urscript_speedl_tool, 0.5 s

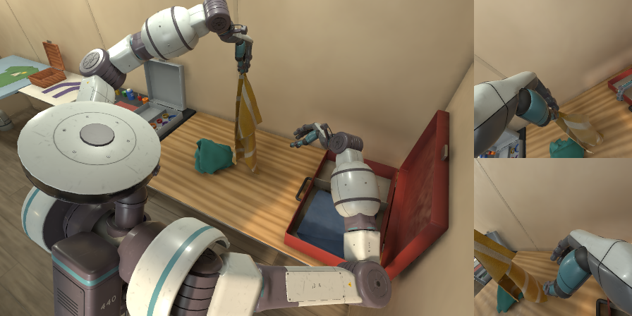R 226 715 892, -76 58 31, 38 0 92, 55, tips 21 20 153, 30 95 154, 6 96 155. L 4 439 1009, 0 100 0, -51 0 -86, 0, tips 23 -53 152, 30 -68 156, 5 -61 153. Base. Camera 1006, -3 67 74, 100 4 0

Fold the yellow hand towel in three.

speedl(in_tool([0.000, 0.000, 0.000, 0.00, 0.00, 0.00]), a=5) # right
rq_move(137) # right
set_thumb([0.000, 0.000, 0.000]) # right
set_index([0.000, 0.000, 0.000]) # right
set_middle([0.000, 0.000, 0.000]) # right
speedl(in_tool([0.000, 0.000, 0.000, 0.00, 0.00, 0.00]), a=5) # left
rq_move(255) # left
set_thumb([0.000, 0.000, 0.000]) # left
set_index([0.000, 0.000, 0.000]) # left
set_middle([0.000, 0.000, 0.000]) # left
set_base([0.000, 0.000, 0.000])
